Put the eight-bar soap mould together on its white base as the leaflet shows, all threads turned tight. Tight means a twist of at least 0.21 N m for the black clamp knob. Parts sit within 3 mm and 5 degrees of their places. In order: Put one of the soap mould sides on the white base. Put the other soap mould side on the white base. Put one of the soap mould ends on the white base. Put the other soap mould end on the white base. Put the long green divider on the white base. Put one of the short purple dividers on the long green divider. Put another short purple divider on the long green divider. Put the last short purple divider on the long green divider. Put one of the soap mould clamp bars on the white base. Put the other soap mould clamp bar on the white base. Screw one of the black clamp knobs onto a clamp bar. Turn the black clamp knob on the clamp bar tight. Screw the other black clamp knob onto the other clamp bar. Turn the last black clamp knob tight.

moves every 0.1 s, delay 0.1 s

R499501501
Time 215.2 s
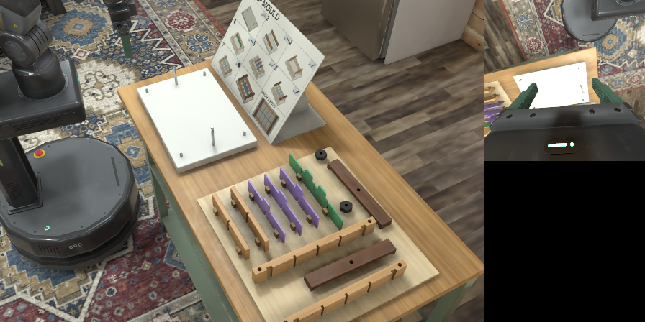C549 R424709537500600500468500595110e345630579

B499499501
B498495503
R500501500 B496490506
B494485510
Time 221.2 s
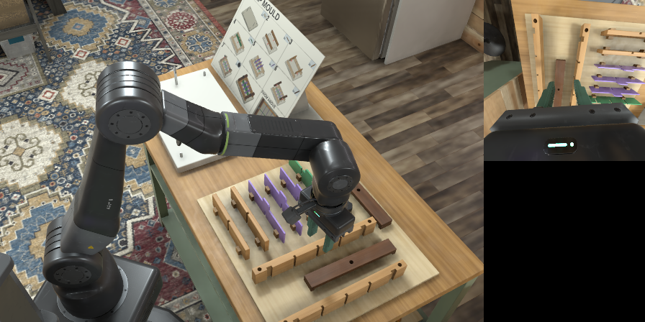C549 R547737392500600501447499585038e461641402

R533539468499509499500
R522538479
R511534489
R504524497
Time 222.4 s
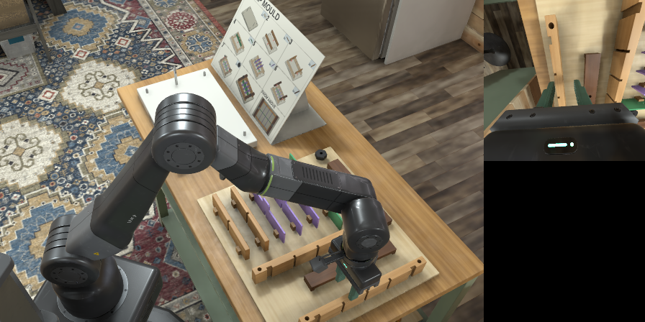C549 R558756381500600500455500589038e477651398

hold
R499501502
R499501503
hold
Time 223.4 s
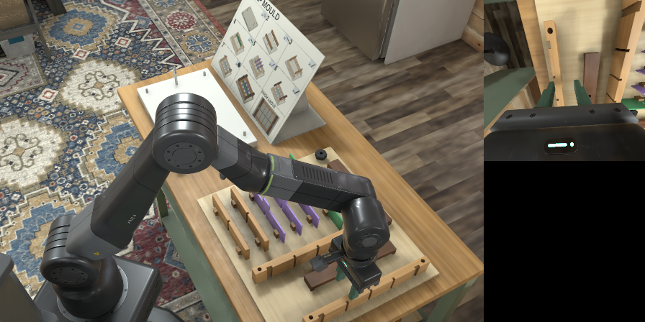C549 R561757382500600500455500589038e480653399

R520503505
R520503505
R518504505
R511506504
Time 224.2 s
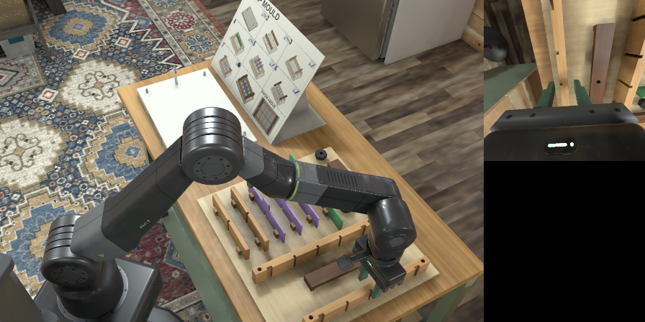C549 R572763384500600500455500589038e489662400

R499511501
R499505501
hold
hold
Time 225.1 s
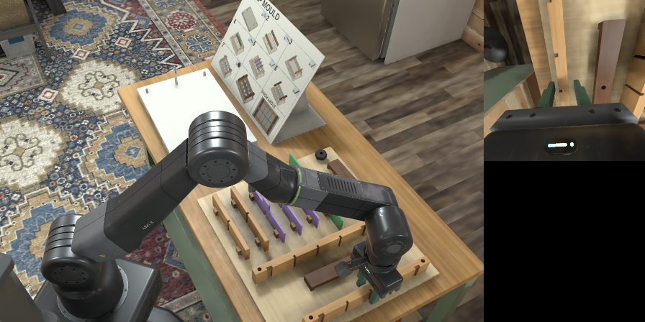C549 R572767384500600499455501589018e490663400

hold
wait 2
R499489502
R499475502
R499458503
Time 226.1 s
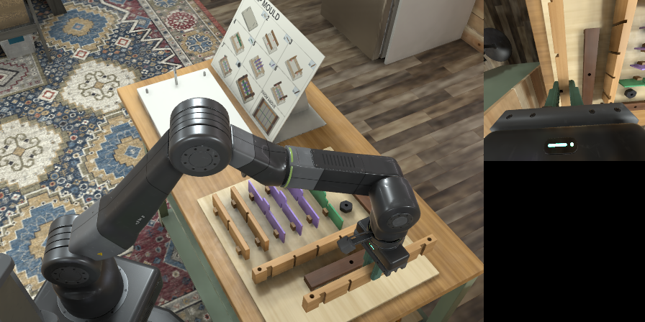C549 R569743390500600500457501590018e478652403

R471489556500510500500
R470498559500513500500
R469500559500517500500
R468501558501519500500
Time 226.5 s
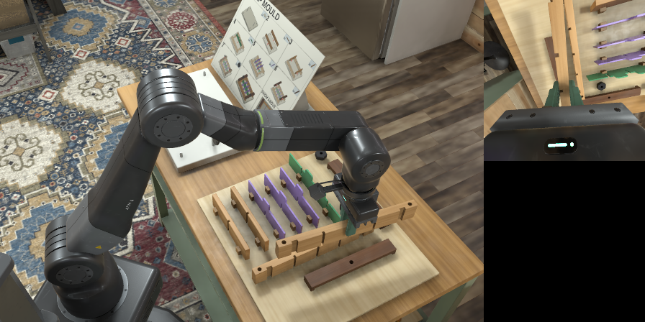C549 R556738414500600499474501597018e467646412

R468501558501521501500
R468501559500521501500
R469501559500521500500
R469501559501521500500
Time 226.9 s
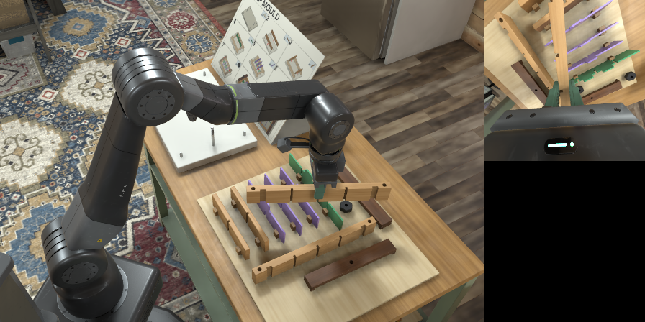C549 R543738439500600499505501600018e458643421

R468501558501521500500
R469501558500521500500
R469501559500522500500
R469502559500522500500
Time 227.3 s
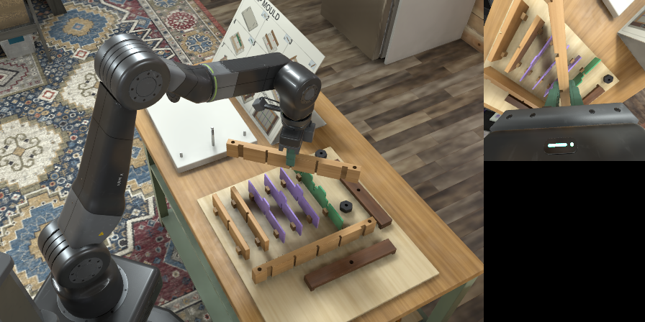C549 R529738464500600499537501593018e452643430

R469501558501521500500
R469501558501521500500
R469501559500521500500
R469501559500521500500
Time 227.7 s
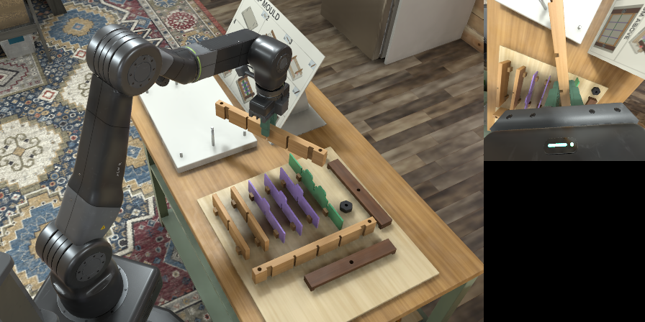C549 R516738489500600499565500576018e447645440

R469501559501520500500
R469501559501518500500
R469502559500516500500
R469502558500513500500
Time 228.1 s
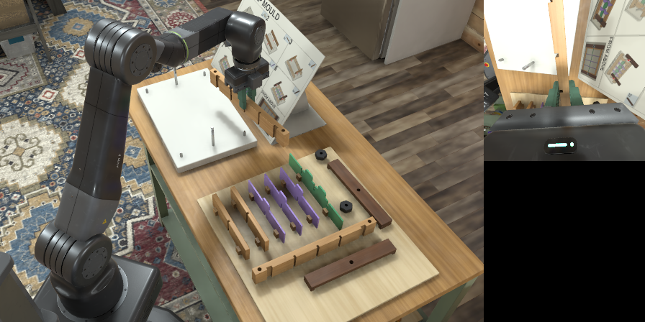C549 R502738514500600499584500555018e443651453

R470504557501510500500
R473514553501506500500
R477526545500503500500
R485533529
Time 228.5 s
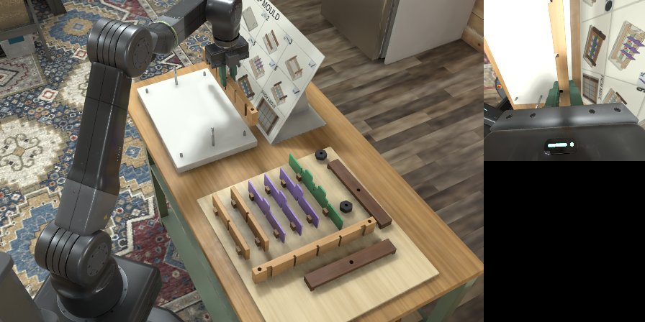C549 R490742538500600499590500543018e440661468

R493532514
R498524504
R500515501
R500508501
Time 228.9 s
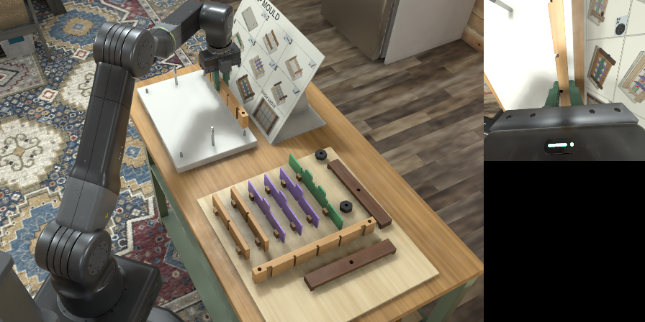C549 R487754543500600499590500543018e440666472

hold
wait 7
R500502501
hold
hold
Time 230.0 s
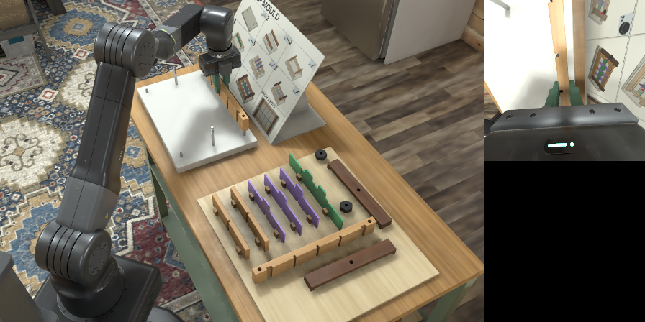C549 R487755543500600499590500543018e440666472

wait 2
R501503501501500500500
R501505501
R501506501
R500506502
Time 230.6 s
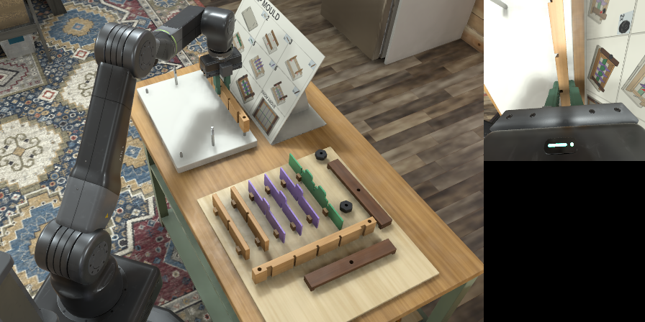C549 R488756543500600500590500543018e441666472

R499506502
R499506501
R499506501
R500506501
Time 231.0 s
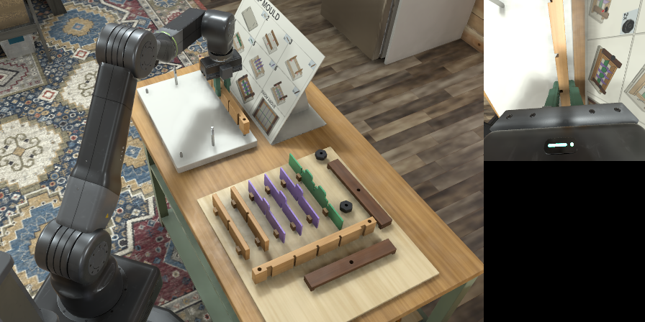C549 R488758543500600500590500543018e441667472

R500506501
R499507501
R499506502
R499506502
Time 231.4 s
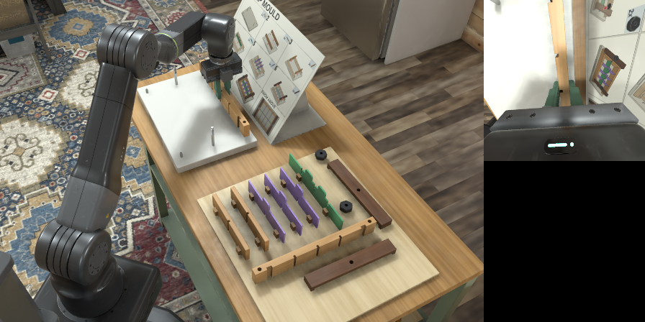C549 R488761543500600500591500542018e441667473

R500506502
R499505501
R499503501
hold
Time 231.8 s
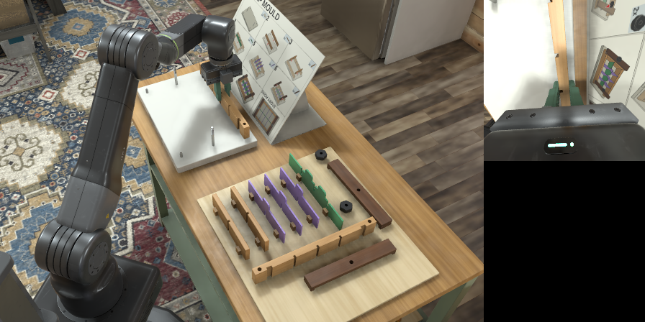C549 R488762543501600500590499543018e441668473

hold
R499501501
hold
hold
hold
R500502501500500500514
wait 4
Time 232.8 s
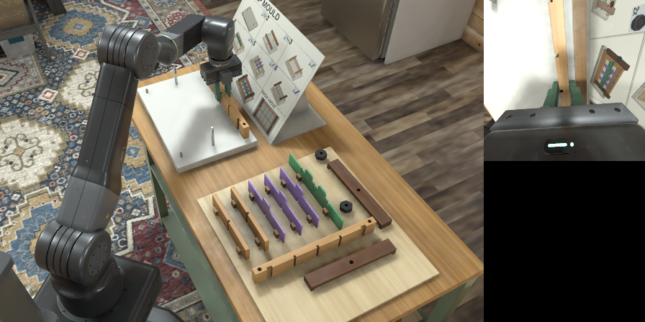C549 R488762543500600500591499543032e441668473

R499501502
R499497502
R499486501
R502473497500499501506
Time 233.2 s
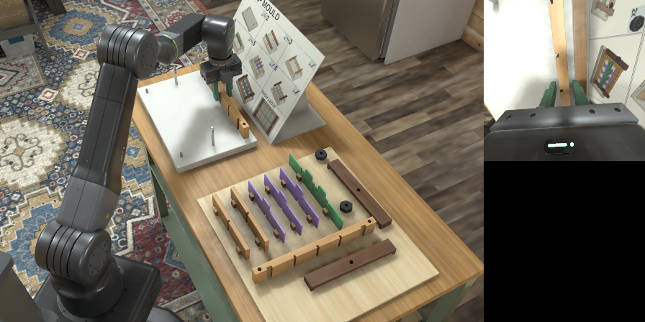C549 R488759543500600500591500543032e441667473

R506461487
R512460473500496500500
R519472456499491500500
R526487444499485500500
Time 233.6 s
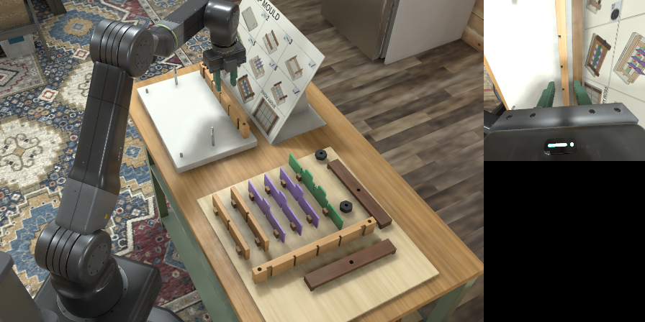C549 R493744531500600501587500549038e442657462

R528497440500480500500
R527501439500476500500
R526502439499473499500
R527501439499472499500
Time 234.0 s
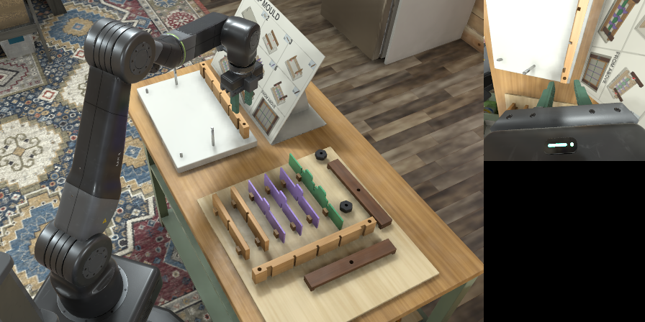C549 R505743504500600501565499576038e445647446

R527501439499472500500
R528502439499471500500
R527501439499471500500
R527501439499472499500
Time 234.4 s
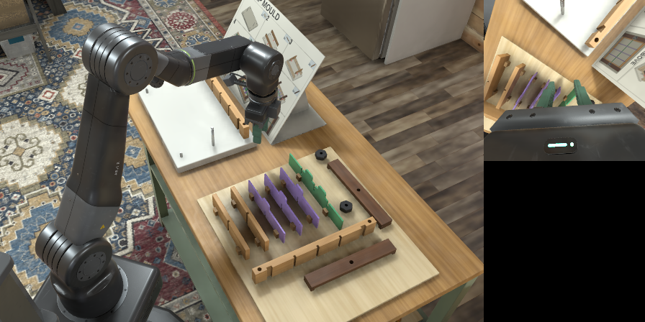C549 R517743476499600501527499596038e448642433

R527501439499472499500
R528501439499471500500
R528501439499472500500
R528502439499474499500
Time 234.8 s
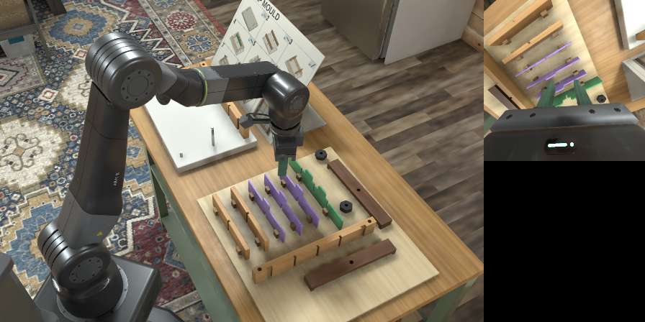C549 R529743449499600501485499599038e452641422

R528501439499477499500
R527504440499482500500
R527511443499488500500
R523520451499494500500
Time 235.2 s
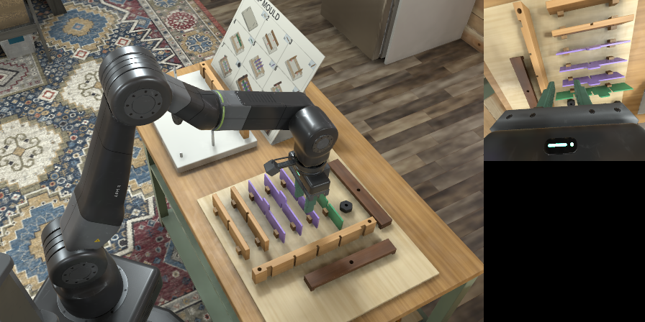C549 R541745423499600501459499591038e459642413

R516528467499498499500
R508529482
R503522494
R501513499500500500500
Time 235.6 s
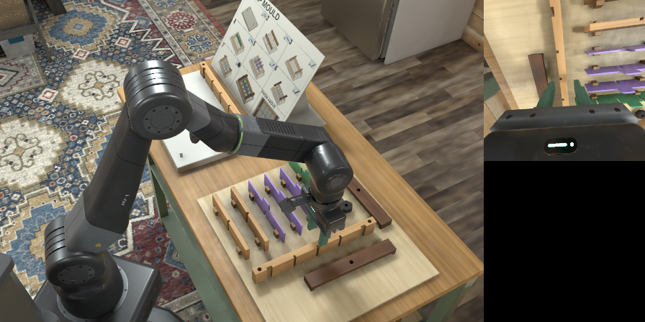C549 R545755412500600500457500590038e467646411

R500506501
hold
hold
hold
hold
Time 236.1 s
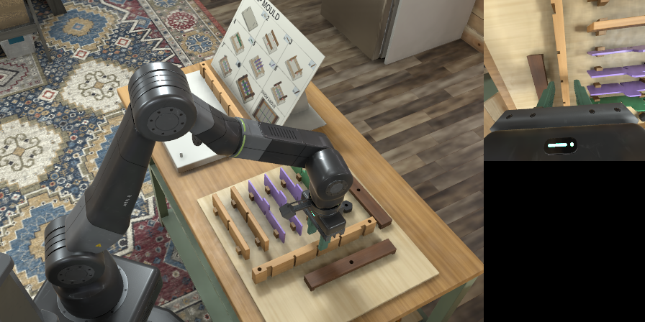C549 R546756412500600500457500590038e467646411

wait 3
R500508502
R500515502
R500521501
R499522501
R499518501
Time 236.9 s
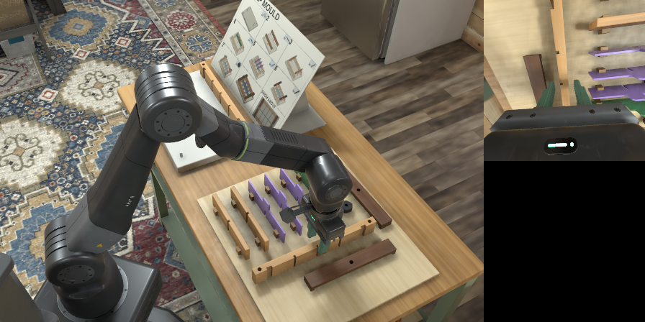C549 R546763412500600500457500590038e471649412

R499511501
R499505501
hold
hold
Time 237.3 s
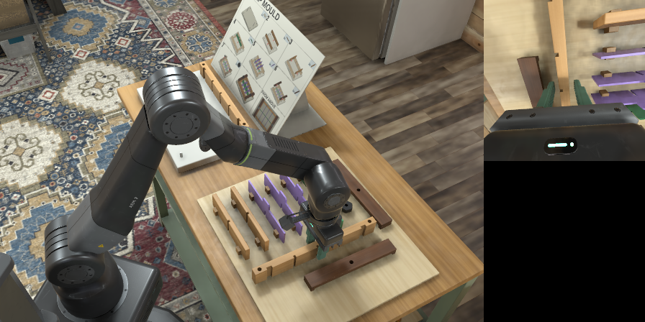C549 R546767412500600500457500590038e473650412

R500501502499500500462
hold
R499501501
hold
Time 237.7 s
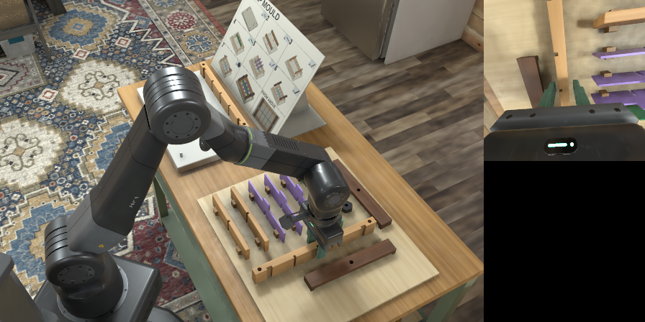C549 R546767412500600500457500590018e473650413

R499501501
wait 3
R499490501
R499476501
R499459503
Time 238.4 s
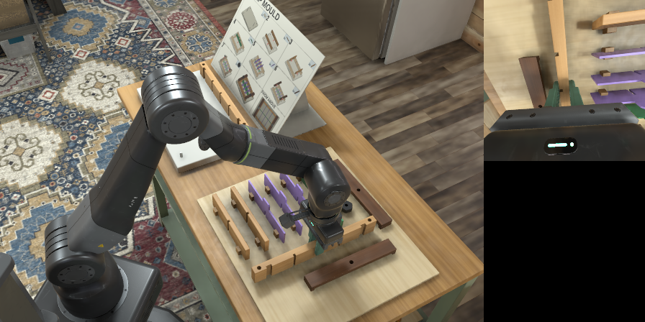C549 R546762412500600500457500590018e470648412

R495449506500499500500
R485449517500497500500
R473458529500494500500
R464474541500490500500
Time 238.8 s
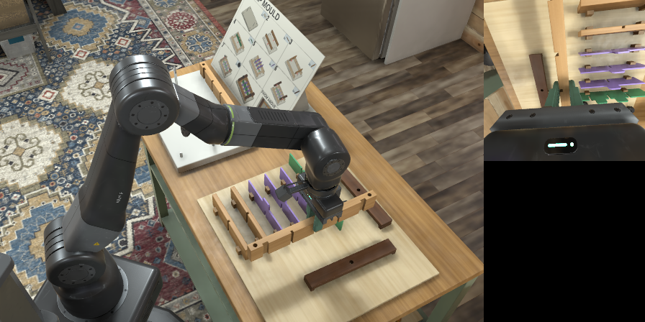C549 R540741419500600500453500588018e456640411

R458489546500486500500
R455498548500481501500
R455500549500477501500
R456501550500476500500
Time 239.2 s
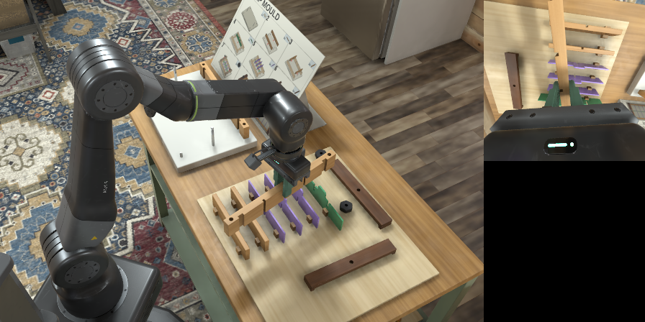C549 R521738439500600500431500572018e443636415

R455502549500476500500
R455502549501475501500
R455502549501475501500
R455501549500475500500
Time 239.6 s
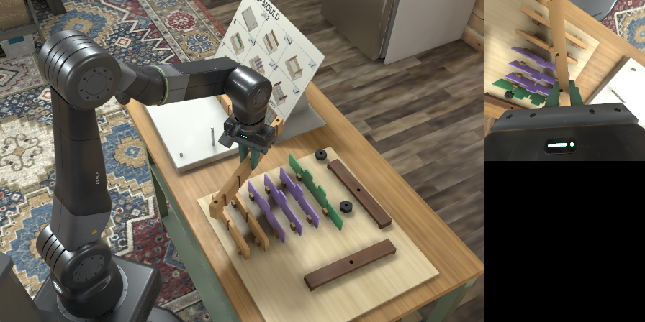C549 R502738460500600500409500542018e434634418

R455501550500475500500
R455502550500475501500
R456502550500475501500
R456502549501475501500
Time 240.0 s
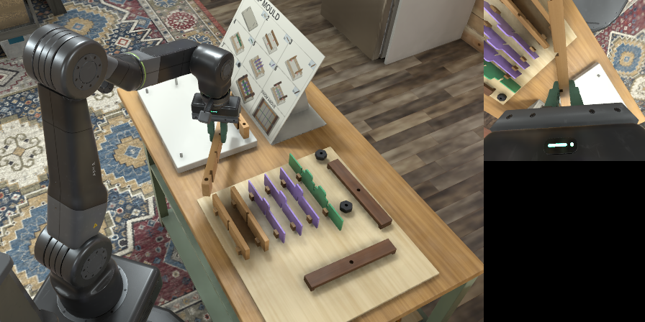C549 R483738480500600499400500506018e428634424

R455502549501475501500
R455502549500477500500
R455502550500479500500
R456502550500483501500
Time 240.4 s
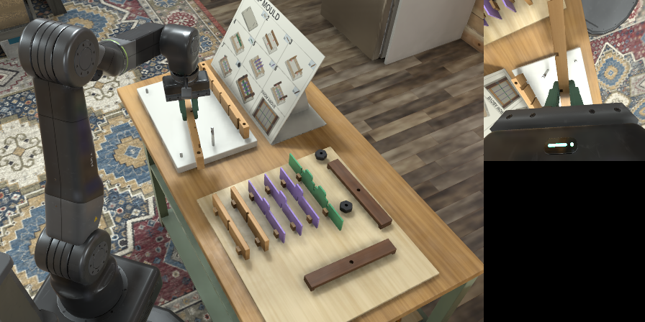C549 R463738501501600499404500471018e423637433

R457504549501487501500
R460515545501491500500
R466527539500495500500
R479534526
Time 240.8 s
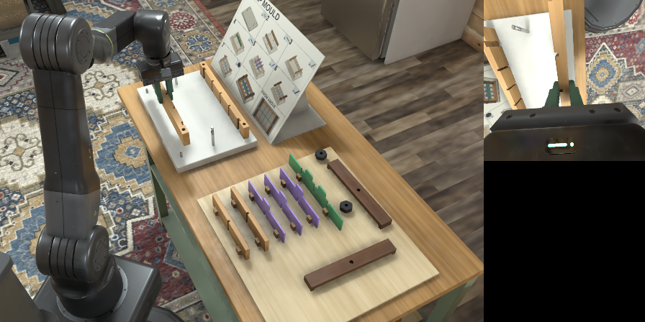C549 R446743519501600499409500458018e418642446

R490534513
R497525505
R499516502
hold
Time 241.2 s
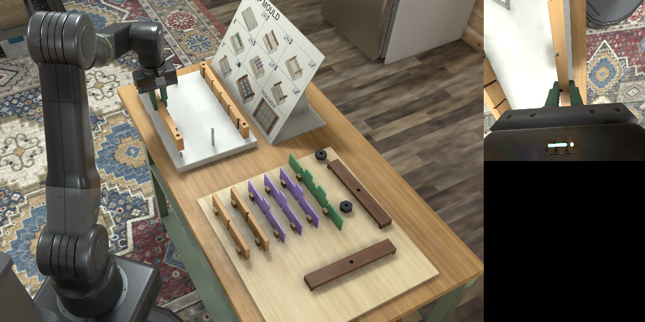C549 R444754522500600500409500458018e418645452

R500503501
hold
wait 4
R499502502
R500503502
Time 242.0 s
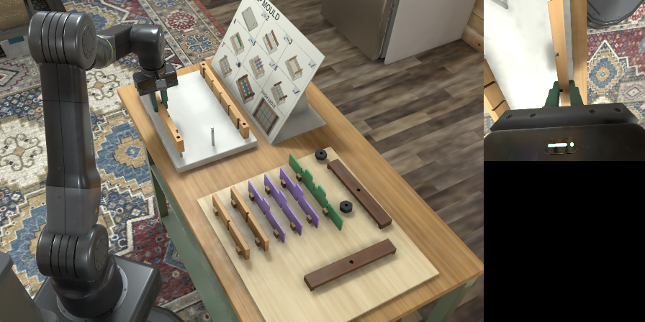C549 R444754522500600500409500458018e418646453

R500505501
R500506501
R500506501
R500506501500500500500
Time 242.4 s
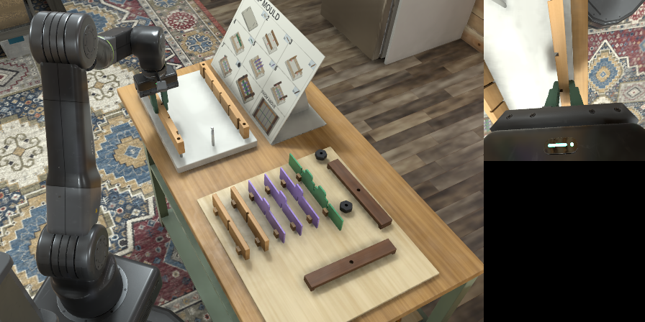C549 R444756522500600500409500458018e418646453

R499506501
R499506501
R499506501
R500506501
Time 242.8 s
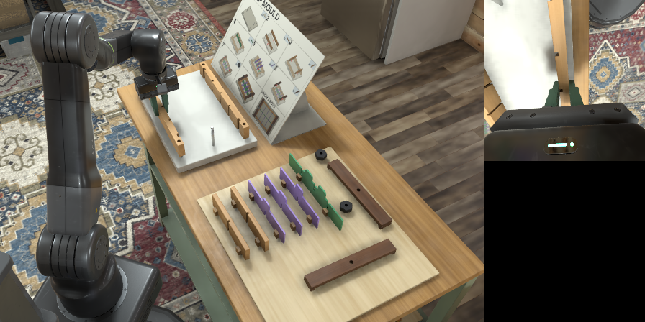C549 R444758522500600500409500458018e418647454

R500506501
R500506501
R499505501
R499505502
